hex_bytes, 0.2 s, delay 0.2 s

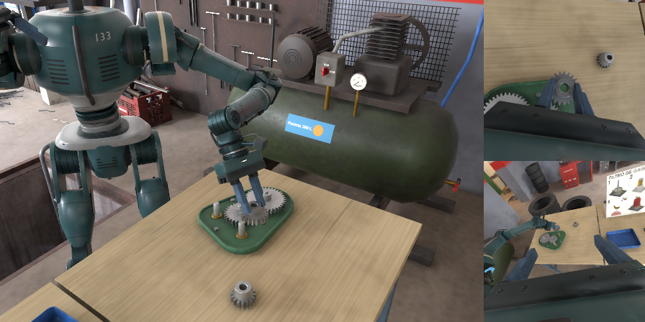R -443 202 794, 82 50 -27, -38 11 -92, 110. L 26 560 760, 33 84 -44, -79 -1 -62, 33. Base. Camera 671, 0 50 87, 100 0 0

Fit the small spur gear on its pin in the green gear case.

80080080080080080000079E82283F7FA7EF805FFF800800800
